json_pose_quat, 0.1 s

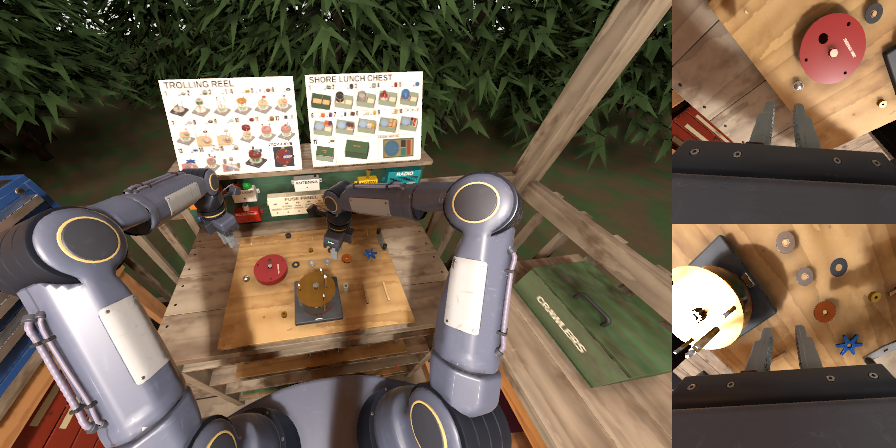R 506 -74 149, 1 4 -100, 87 -49 -1, 26. L 565 262 184, 0 0 -100, -64 -77 0, 21. Base. Camera 55 -11 723, 71 -10 -70, -14 -99 0
{"right": {"position": [0.506, -0.074, 0.149], "rotation": [0.014, -0.862, -0.507, -0.017], "gripper": 0.026}, "left": {"position": [0.565, 0.262, 0.184], "rotation": [0.001, -0.939, 0.343, 0.000], "gripper": 0.021}, "base": [0.000, 0.000, 0.000]}

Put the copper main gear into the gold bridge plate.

{"right": {"position": [0.536, -0.099, 0.119], "rotation": [0.005, -0.885, -0.465, -0.010]}}
